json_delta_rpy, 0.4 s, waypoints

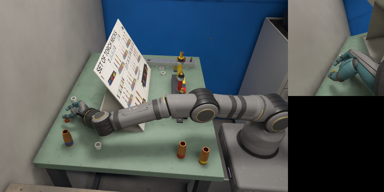R 791 -10 47, 91 -1 -42, 0 -100 0, 15, tips 12 20 104, 13 58 105, 5 37 62. Base. Camera 450 560 627, 6 -76 -64, -100 -8 0

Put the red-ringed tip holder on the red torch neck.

{"arm": {"position": {"x": 1.3, "y": 0.6, "z": -23.6}, "rotation": {"roll": 0.4, "pitch": 0.3, "yaw": -0.5}, "grip": 0.19, "thumb": {"thumb_x": -0.1, "thumb_y": -0.4, "thumb_z": 0.3}, "index": {"index_x": -0.2, "index_y": 0.3, "index_z": 0.0}, "middle": {"middle_x": 0.0, "middle_y": 0.0, "middle_z": 0.1}}, "base": {"forward": 0.0, "left": 0.1, "turn_left": 0.0}}
